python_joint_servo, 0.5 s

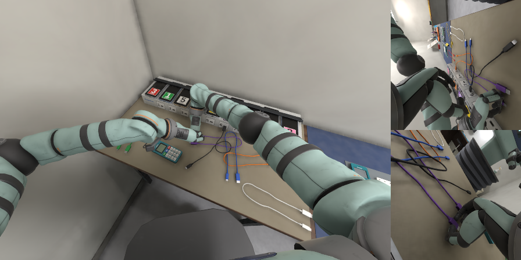R joints 73 14 -57 33 137 -124 -94, 513 -73 760, 2 10 -99, -96 27 0, 6, tips 14 23 90, 15 47 91, 6 36 63. L joints 68 42 -68 115 68 -41 -36, 444 -58 896, 63 -36 -69, 50 87 0, 18, tips 14 -18 91, 14 -61 91, 5 -36 63. Torso joints 217. Base. Head -9 46. Camera 151 -11 1330, 57 -10 -82, -15 -99 2
right.servo_j([1.283, 0.252, -1.001, 0.570, 2.384, -2.162, -1.648])
right.gripper.move(0.006)
right.move_thumb(0.014, 0.023, 0.090)
right.move_index(0.015, 0.047, 0.091)
right.move_middle(0.006, 0.036, 0.063)
left.servo_j([1.183, 0.741, -1.191, 2.010, 1.187, -0.714, -0.621])
left.gripper.move(0.018)
left.move_thumb(0.014, -0.018, 0.091)
left.move_index(0.014, -0.061, 0.091)
left.move_middle(0.005, -0.036, 0.063)
torso.move(0.217)
base.move(0.000, 0.000, 0.000)
head.move(-0.149, 0.798)

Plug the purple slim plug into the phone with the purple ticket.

right.servo_j([1.284, 0.244, -1.001, 0.548, 2.376, -2.159, -1.666])
right.gripper.move(0.000)
right.move_thumb(0.015, 0.029, 0.088)
right.move_index(0.017, 0.042, 0.089)
right.move_middle(0.006, 0.036, 0.060)
left.servo_j([1.185, 0.740, -1.192, 2.007, 1.190, -0.713, -0.623])
left.move_index(0.013, -0.061, 0.091)
